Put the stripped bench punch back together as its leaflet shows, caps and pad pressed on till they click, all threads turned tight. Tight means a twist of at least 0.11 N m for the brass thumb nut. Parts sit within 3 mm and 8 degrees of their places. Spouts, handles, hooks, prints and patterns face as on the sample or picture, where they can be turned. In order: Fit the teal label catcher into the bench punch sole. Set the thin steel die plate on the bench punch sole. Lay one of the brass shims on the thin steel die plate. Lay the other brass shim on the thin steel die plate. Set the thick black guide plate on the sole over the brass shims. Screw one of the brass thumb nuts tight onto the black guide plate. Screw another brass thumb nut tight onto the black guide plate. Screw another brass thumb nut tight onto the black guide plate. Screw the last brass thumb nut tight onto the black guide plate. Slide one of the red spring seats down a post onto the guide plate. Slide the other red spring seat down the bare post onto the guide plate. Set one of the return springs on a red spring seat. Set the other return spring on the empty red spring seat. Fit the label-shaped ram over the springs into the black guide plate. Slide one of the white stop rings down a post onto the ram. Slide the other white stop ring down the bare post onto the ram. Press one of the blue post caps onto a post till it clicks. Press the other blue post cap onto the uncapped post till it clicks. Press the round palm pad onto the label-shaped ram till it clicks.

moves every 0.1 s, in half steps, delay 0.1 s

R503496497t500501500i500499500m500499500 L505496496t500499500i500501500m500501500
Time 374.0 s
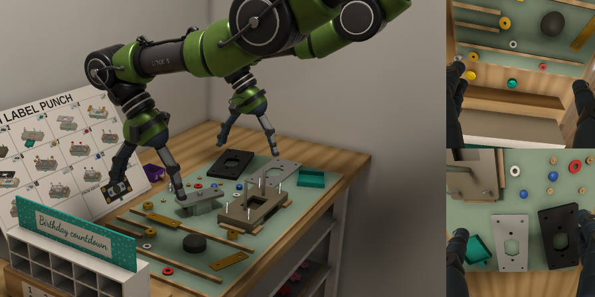C521 R519627571500600500411500545126t500425646i512574647m488574647e576541542 L466616488500600500589500455126t500575645i512426647m488426647e520530453

R499490514500494510500t500509500i500491500m500491500 L495492504507508505500t500491500i500509500m500509500
R491478539501484523500t500512500i500488500m500488500 L483486511517518512500t500488500i500512500m500512500
R490462560502474534500t500511499i500489499m500489499 L473478517527530517500t500489500i500511500m500511500
R495448572505466540500t500510499i500490499m500490499 L470470520532536520500t500489500i500511500m500511500
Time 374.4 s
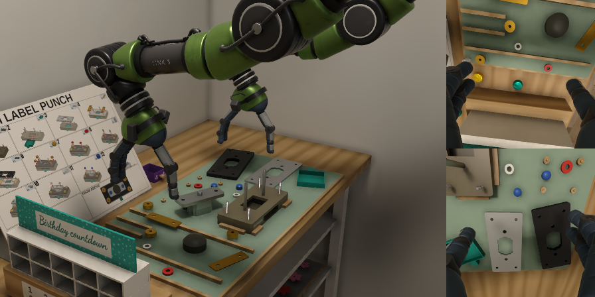C521 R517626574493600500409494541111t500435646i512563647m488563647e578543542 L464615489497600506586506449111t500565646i512436647m488436647e522532452

R506436576509462542500t500511500i500489500m500489500 L473462520533540524500t500489500i500511500m500511500
R517426577513460541500t500512500i500488500m500488500 L477454513533544527500t500489500i500511500m500511500
R531418573518458537500t500512500i500488500m500488500 L486446509530546530500t500489500i500511500m500511500
R545410567521454535500t500512500i500488500m500488500 L491438502528548531500t500489500i500511500m500511500
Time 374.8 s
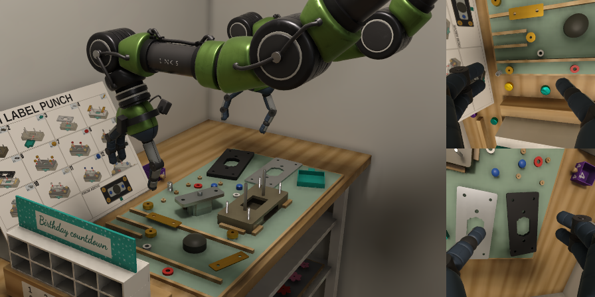C521 R517615587469595500407469519084t500449645i512550647m488550647e589550542 L459609493487595527569528434085t500552646i512449647m488449647e528541447

R562410553524452529500t500512500i500488500m500488500 L502430496524550532500t500489500i500511500m500511500
R576414536526450522500t500508500i500493500m500493500 L511424488522552533500t500489500i500512500m500512500
R588434506529446513500t500510499i500492500m500492500 L523418481518554534500t500496500i500503500m500503500
R598458474528440503500t500503500i500496500m500496500 L533414470515554537500t500484497i500512498m500512498
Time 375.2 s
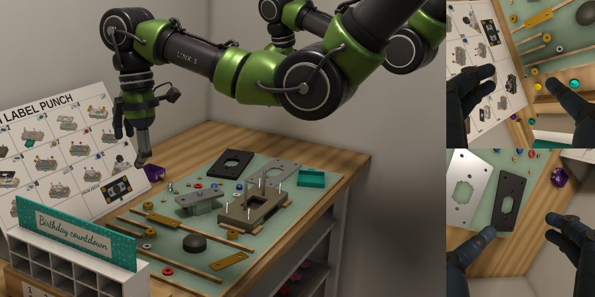C521 R527600597453588501412454487059t500462645i512538647m488538647e602558539 L459597493481587545540549423058t500539646i512463647m488463647e537550440

R608486445525436492500t500509499i500492499m500492499 L547418456508554538500t500497499i500502499m500502499
R615504423523432484500t500521495i500483497m500483497 L560428438501554538500t500485497i500513498m500513498
R620510413521432475500t500507499i500495499m500495499 L572456417491554533500t500503501i500499501m500499501
R625510412520432471500t500493502i500505501m500505501 L578486399482550525500
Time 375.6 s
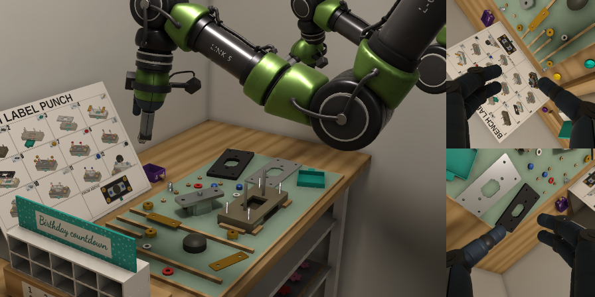C521 R546597588457590497423462449030t500478643i512525645m488525645e616565528 L467584486478580555502557418038t500527644i512471646m488471646e548559433

R627502418519436469500t500487503 L580516387474544519500
R628496426517440468500 L581532381469538513500
R627488434516444469500 L580540380465534508500
R623480442514448467500 L581538381464532504500t500501500
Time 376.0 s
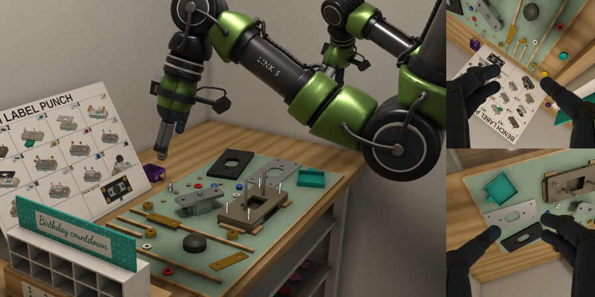C521 R567598574476597495442481420049t500466646i512532646m488532646e633568513 L480586466483586548475543414048t500533645i512467647m488467647e564565423

R619474449514452467500 L581532384464530501500
R612468457512456467500 L583526387465528498500
R585472468510466474500 L583520390465528498500
R550482482 L583514393463526497500
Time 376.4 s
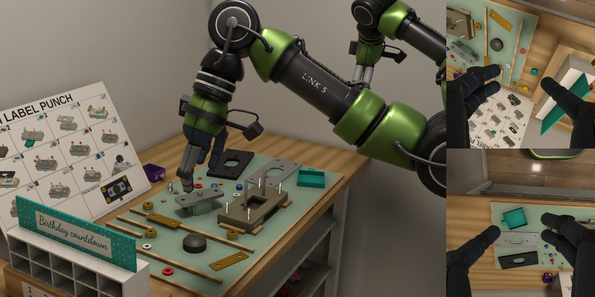C521 R588593566495600499465497406050t500466646i512533647m488533647e648567502 L494592446489594532459525412049t500534645i512467647m488467647e580568415

L581506397465524495500
L578500402465522492500
L575496409467522491500
L574492413468520490500
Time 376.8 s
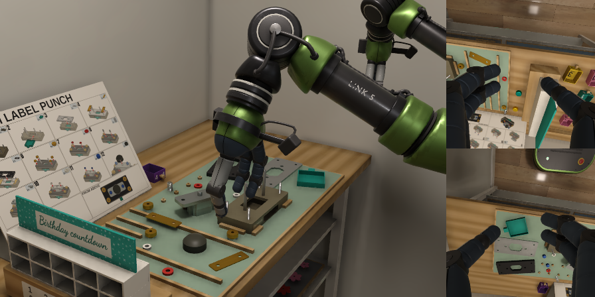C521 R592592564500600500470500404050t500466646i512533647m488533647e652566499 L508593428495599513447509416049t500534645i512467647m488467647e594568410

L559492433475516492500
L537494459
hold
hold
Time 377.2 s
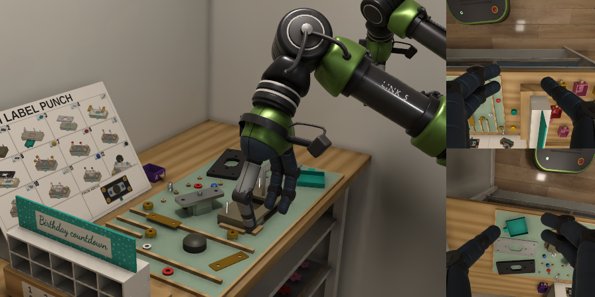C521 R592592564500600500470500405050t500466646i512533647m488533647e652566499 L517592418500600501440501420049t500534645i512467647m488467647e604566407

hold
hold
B501499500
B509496496
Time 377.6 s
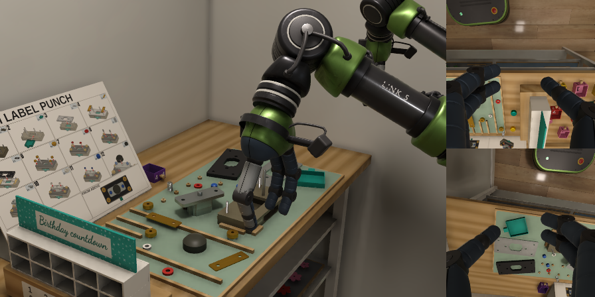C521 R592592564500600500470500405050t500466646i512533647m488533647e652566499 L517592418500600500440500420049t500534645i512467647m488467647e604566407

R503500500 B523489491
B537482486
B545477483
B548476482
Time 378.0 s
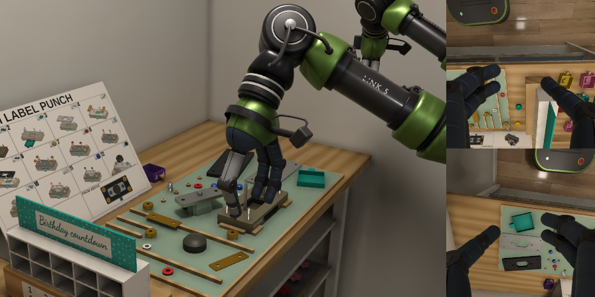C521 R590591570499600501468501405050t500466646i512533647m488533647e647566506 L512592426500600501438501422049t500534645i512467647m488467647e598566415

B545478483
B535483486
B519491492
hold
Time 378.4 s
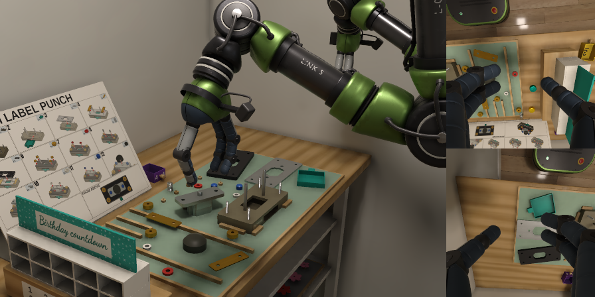C521 R581593594500600499463499407050t500466646i512533647m488533647e637566522 L495592454501600499434500425049t500534645i512467647m488467647e584566433

hold
hold
hold
hold
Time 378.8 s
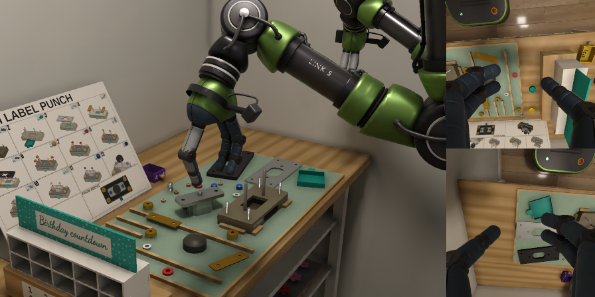C521 R584591590499600501463500407050t500466646i512533647m488533647e638565522 L498592450500600501434501425049t500534645i512467647m488467647e584566434

hold
hold
hold
hold
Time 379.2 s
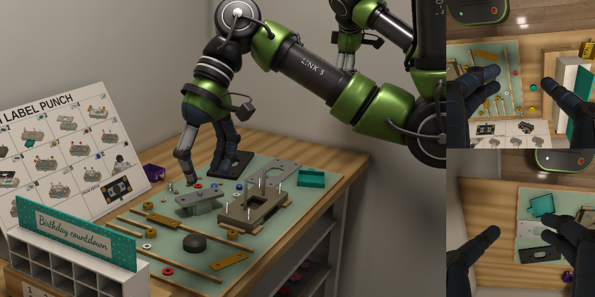C521 R582592593500600500463500407050t500466646i512533647m488533647e637566523 L495592453500600500434500425049t500534645i512467647m488467647e583566435

hold
hold
hold
E501500
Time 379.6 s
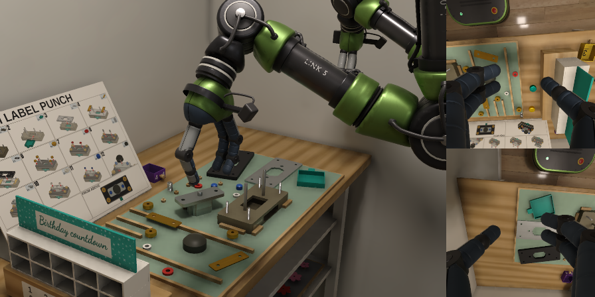C521 R582592592500600500463500407050t500466646i512533647m488533647e637566523 L496592451500600500434500425049t500534645i512467647m488467647e583566434

E514500
E535500
E551501
E549501
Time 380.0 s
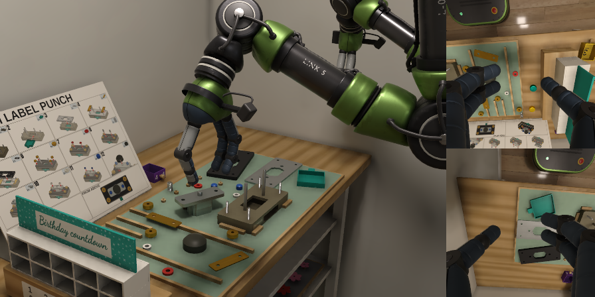C521 R582592592500600500463500407050t500466646i512533647m488533647e637566523 L496592452500600500434500425049t500534645i512467647m488467647e583566434

hold
hold
hold
hold
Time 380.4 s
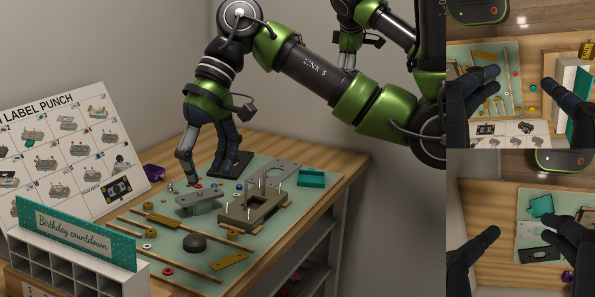C521 R582592592500600500463500407050t500466646i512533647m488533647e637566523 L496592452500600500434500425049t500534645i512467647m488467647e583566435

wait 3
R499504498500514500500t500493500i500508500m500508500
R498510497500530500500t500484500i500516500m500516500
R493520497500552500500
R492526495501566502500
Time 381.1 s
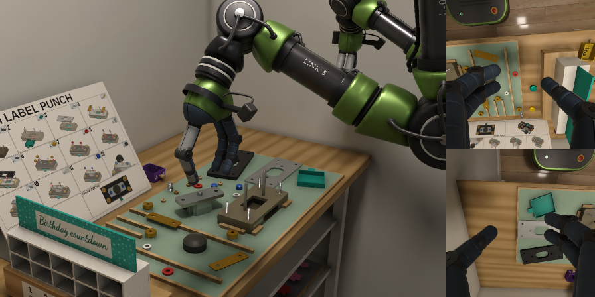C521 R582593592499600500457500410064t500459646i512540647m488540647e636566524 L496592452500600500434500425049t500534645i512467647m488467647e583566435

R491528496506570506500
R491530494512566512500
R492530491519560519500
R494530490522556524500
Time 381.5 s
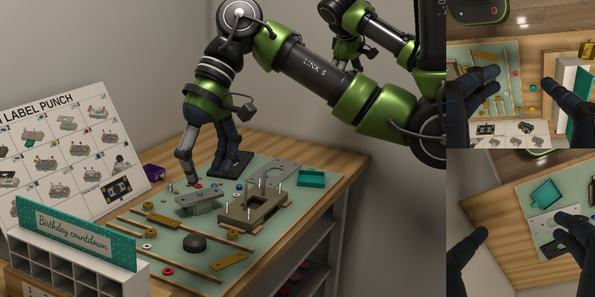C521 R580597592497600504426500433081t500450646i512548647m488548647e633567527 L496592452500600500434500425049t500534645i512467647m488467647e583566435

R495530491520554530500
R493530492516556535500
R493530492509562539500
R491530494504570542500
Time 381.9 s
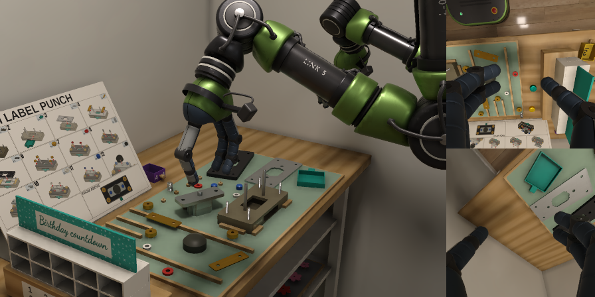C521 R578603590485597518409493460081t500450646i512548647m488548647e639565524 L496592452500600500434500425049t500534645i512467647m488467647e583566434

R491530494499576545500
R491530494494582548500
R493530492487590548500
R491530494481596549500
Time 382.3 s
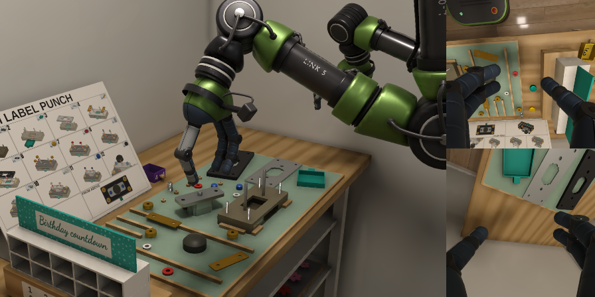C521 R576608590471591529405469501081t500450646i512548647m488548647e642564519 L496592452500600500434500425049t500534645i512467647m488467647e583566434

R491530496473602544500
R491530496468604540500
R491530496460604531500
R488530496456602524500
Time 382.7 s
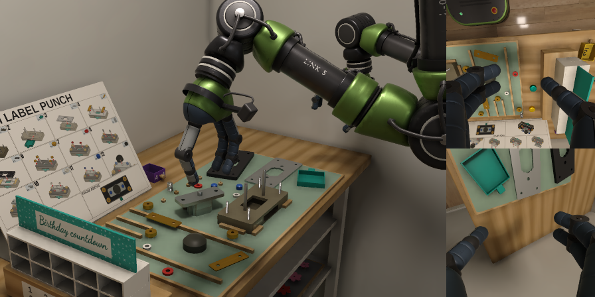C521 R574613589466587536433451556081t500450646i512548647m488548647e640564516 L496592452500600500434500425049t500534645i512467647m488467647e583566434

R486528497454598516500
R486528497454592509500
R489528497454586502500
R489528497455578495500
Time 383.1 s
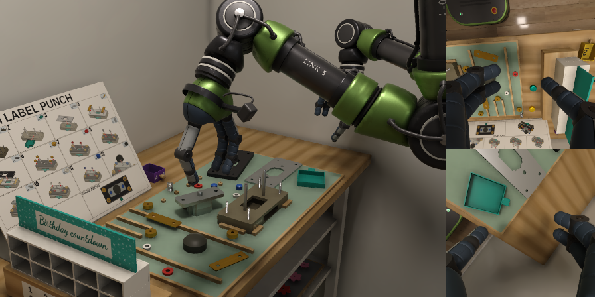C521 R572618588476592531484465592081t500450646i512548647m488548647e634565519 L496592452500600500434500425049t500534645i512467647m488467647e583566435

R487528498456570489500
R487528498458564486500
R487530498462562483500
R489530497469562484500
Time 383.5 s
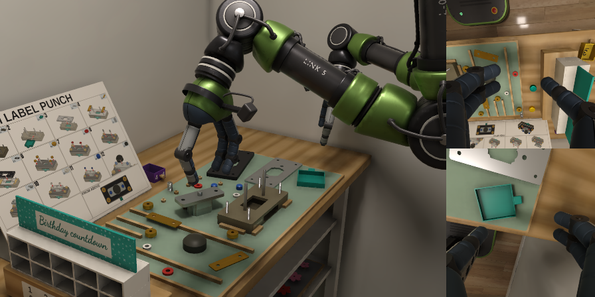C521 R570624588491599513525490596081t500450646i512548647m488548647e628567526 L496592452500600500434500425049t500534645i512467647m488467647e583566435

R488530496480568491500
R490528495491574496500
R490528492497580499500
R492528491500580500500
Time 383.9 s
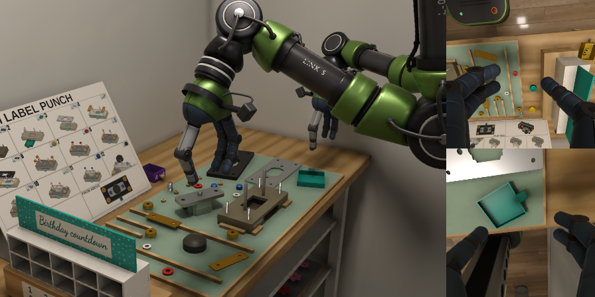C521 R568629587500600500560500580081t500450646i512548647m488548647e626568529 L496592452500600500434500425049t500534645i512467647m488467647e583566435

R491530494501582502500
R490530495501582502500
R490530495501582502500
R490530495501580502500
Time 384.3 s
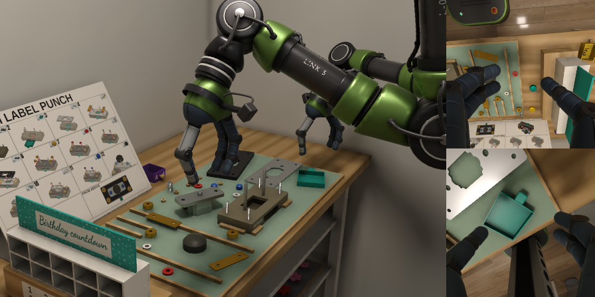C521 R566634586501600500590500543081t500450646i512548647m488548647e630567523 L496592452500600500434500425049t500534645i512467647m488467647e583566435

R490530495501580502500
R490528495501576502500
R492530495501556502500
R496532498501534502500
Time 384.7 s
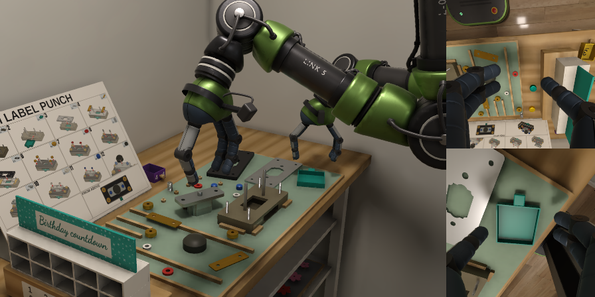C521 R564640585500600499600500497081t500450646i512548647m488548647e634565519 L496592452500600500434500425049t500534645i512467647m488467647e583566434

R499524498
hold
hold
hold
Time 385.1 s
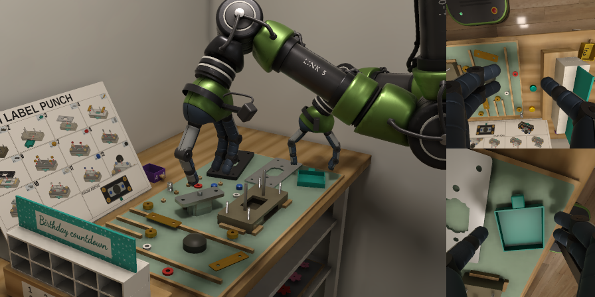C521 R564644585500600500598500482081t500450646i512548647m488548647e636565519 L496592452500600500434500425049t500534645i512467647m488467647e583566435

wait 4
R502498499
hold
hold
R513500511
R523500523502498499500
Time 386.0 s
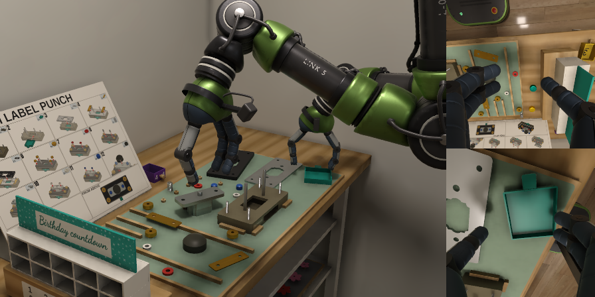C521 R564644585500600500598500482081t500450646i512548647m488548647e636565519 L496592452500600500434500425049t500534645i512467647m488467647e583566435

R531500532
R531500532
R522500521500498500500
hold
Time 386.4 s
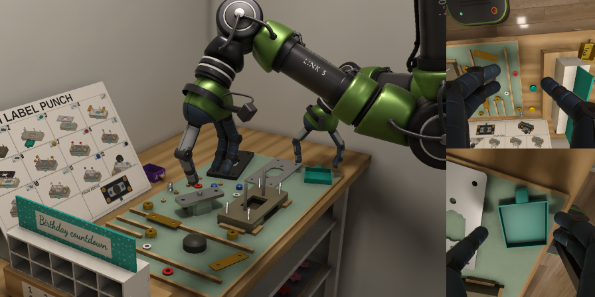C521 R568644589500600500599500483081t500450646i512548647m488548647e634565519 L496592452500600500434500425049t500534645i512467647m488467647e583566435

R504498502
hold
hold
R500510500
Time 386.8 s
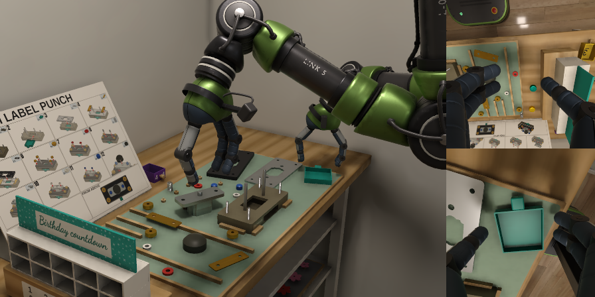C521 R569644591500600500599500484081t500450646i512548647m488548647e633566519 L496592452500600500434500425049t500534645i512467647m488467647e583566435

R500522500499500498500
R500532500
R500534500
R502532499
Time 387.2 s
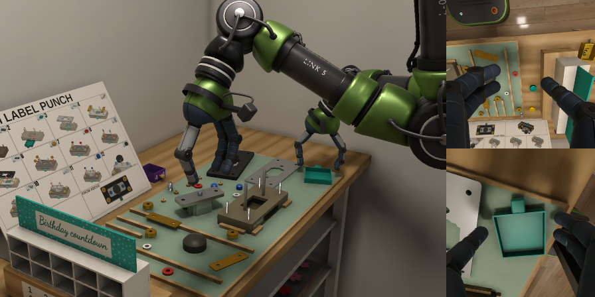C521 R569648591501600500599499484081t500450646i512548647m488548647e632566520 L496592452500600500434500425049t500534645i512467647m488467647e583566435

R502526499
hold
hold
hold
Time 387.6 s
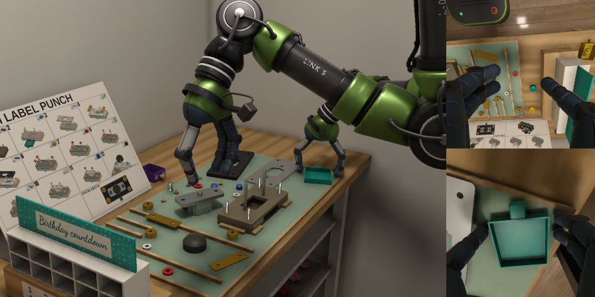C521 R569652591501600500599499484081t500450646i512548647m488548647e631566521 L496592452500600500434500425049t500534645i512467647m488467647e583566435

Rt500504500i500496500m500496500
Rt500506500i500495500m500495500
Rt500505500i500496500m500496500
Ri500497500m500497500
Rt500505500i500495500m500495500
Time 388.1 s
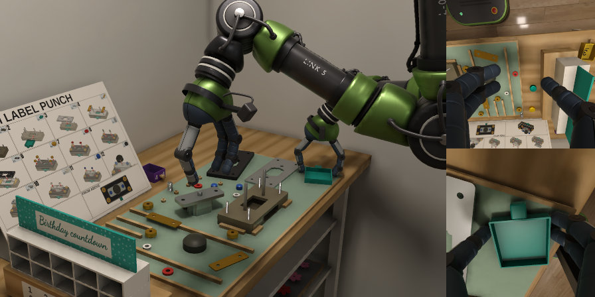C521 R569652591501600500599499484072t500455646i512544647m488544647e631566521 L496592452500600500434500425049t500534645i512467647m488467647e583566435

Ri500495500m500495500
Rt500501500i500499500m500499500
Rt500507499i500495500m500495500
Rt500514498i500490499m500490499
Rt500518498i500486499m500486499
hold
Rt500517497i500485498m500485498
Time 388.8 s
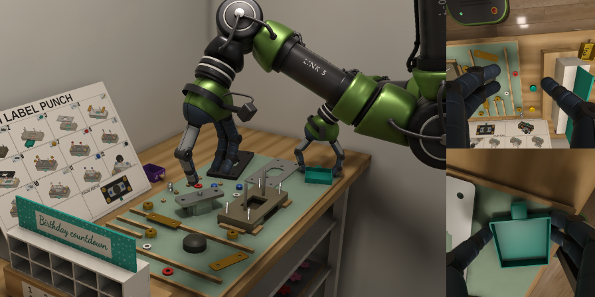C521 R569652591501600500599499484066t500458645i512542646m488542646e631566521 L496592452500600500434500425049t500534645i512467647m488467647e583566435

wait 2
R501488497500496500500
R499478491500486500500
R495478480500464500500
R491486466500444500500
R488492458500428500500
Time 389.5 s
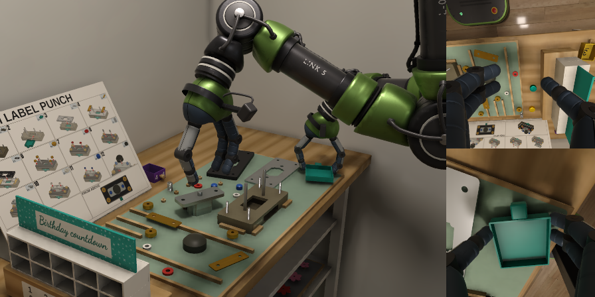C521 R569649590501600500600499492066t500458645i512542646m488542646e632566521 L496592452500600500434500425049t500534645i512467647m488467647e583566435

R488494453500422500500
R487496452498418501500
R487496452498418501500
R487496452497418499500
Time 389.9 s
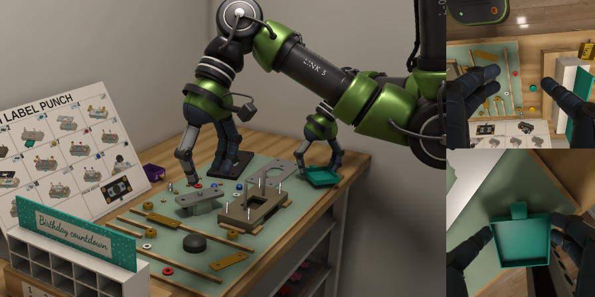C521 R567648582501600501594499535066t500458645i512542646m488542646e632566522 L496592452500600500434500425049t500534645i512467647m488467647e583566434

R489496451497418499500
R489496451497418499500
R488496453498420501500
R488496453498420501500
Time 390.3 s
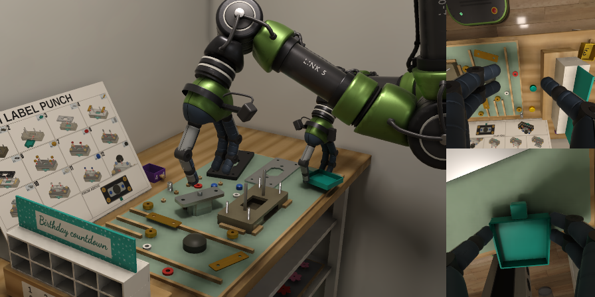C521 R564648574501600501566499575066t500458645i512542646m488542646e631567526 L496592452500600500434500425049t500534645i512467647m488467647e583566435

R488496453497420499500
R487496452497420499500
R487496452499418498500
R489496451499418498500
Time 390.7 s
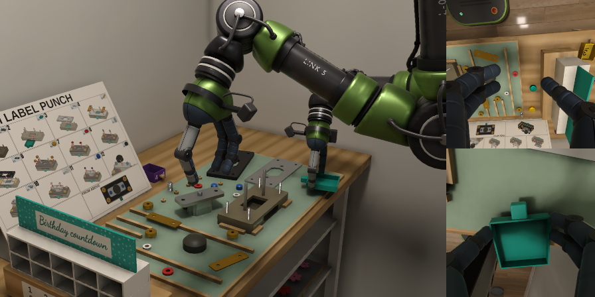C521 R562647566501600500524500597066t500458645i512542646m488542646e629567530 L496592452500600500434500425049t500534645i512467647m488467647e583566434

R487496452498418501500
R487496452498420501500
R489496451498420501500
R490496452503422505500
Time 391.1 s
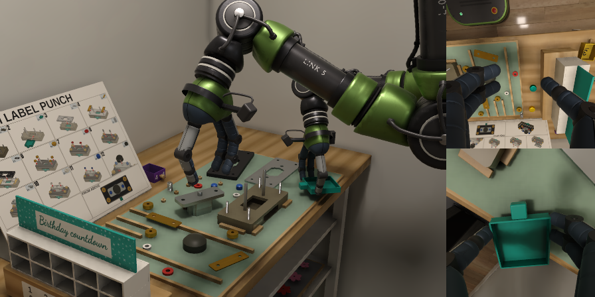C521 R560647558500600500476500597066t500458645i512542646m488542646e627568533 L496592452500600500434500425049t500534645i512467647m488467647e583566434

R490494452506424510500
R490496452508424514500
R490496450507424515500
R490496452507422515500
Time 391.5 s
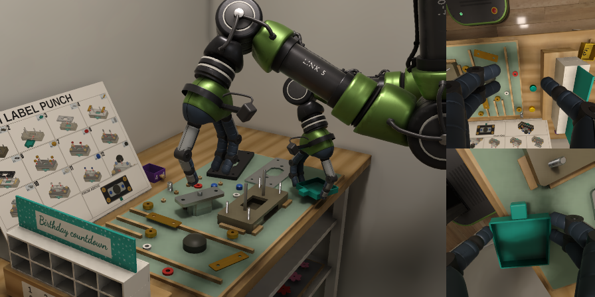C521 R557646550495600503435495576066t500458645i512542646m488542646e627568534 L496592452500600500434500425049t500534645i512467647m488467647e583566434

R490496452507420512500
R490496452506418510500
R490496452508416509500
R490496452507414508500
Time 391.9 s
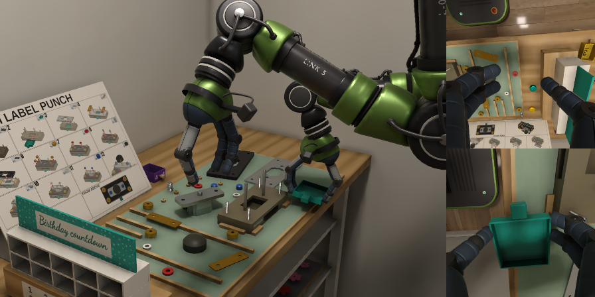C521 R555646542486599503408486538066t500458645i512542646m488542646e629568535 L496592452500600500434500425049t500534645i512467647m488467647e583566434

R490496452508412505500
R488496453507412500500
R487496452508414498500
R487496452509414495500
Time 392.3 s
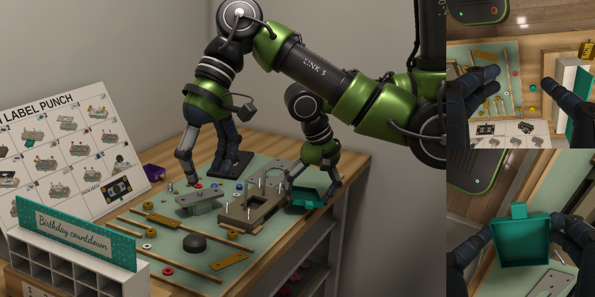C521 R553645534483599499402483487066t500458645i512542646m488542646e629568537 L496592452500600500434500425049t500534645i512467647m488467647e583566434

R487494452508416493500
R485494453508418490500
R488496453510422485500
R487504456510430482500
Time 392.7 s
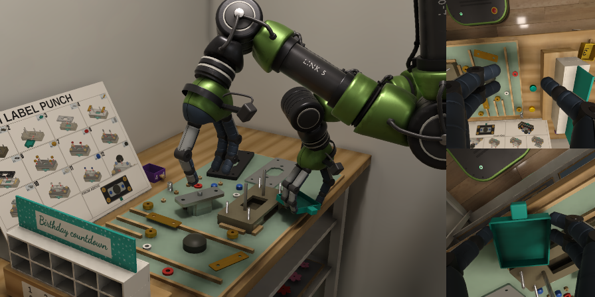C521 R551644526488599496420488441066t500458645i512542646m488542646e625568538 L496592452500600500434500425049t500534645i512467647m488467647e583566434

R489512462510444482500
R486522478506464487500
R487528494
R487528506501496497500
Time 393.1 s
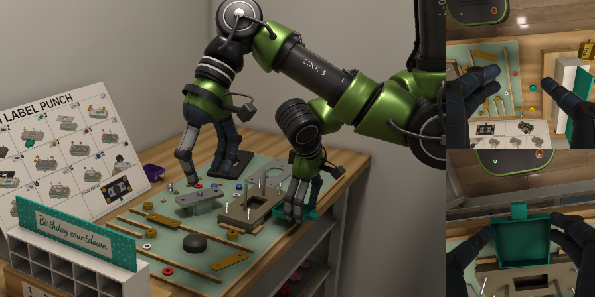C521 R548646519499600499445499416066t500458645i512542646m488542646e617568535 L496592452500600500434500425049t500534645i512467647m488467647e583566434

R486524511
R491516508
R496508505500500500500
hold
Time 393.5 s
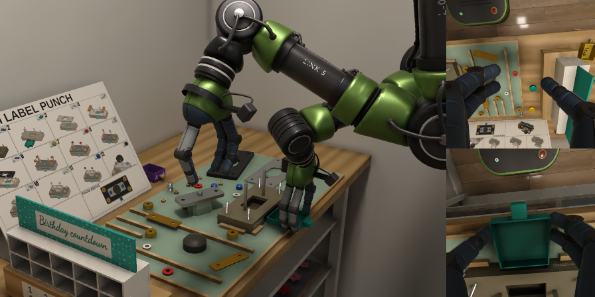C521 R546651520501600500447500415066t500458645i512542646m488542646e613568534 L496592452500600500434500425049t500534645i512467647m488467647e583566435

hold
hold
R504498502499498503500
R503498505498498504500
R500500507
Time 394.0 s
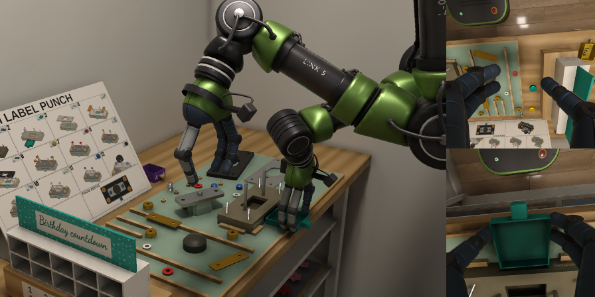C521 R546651520500600500447500415066t500458645i512542646m488542646e613568534 L496592452500600500434500425049t500534645i512467647m488467647e583566435

R494500509
R491500508
R490498506
R493498504
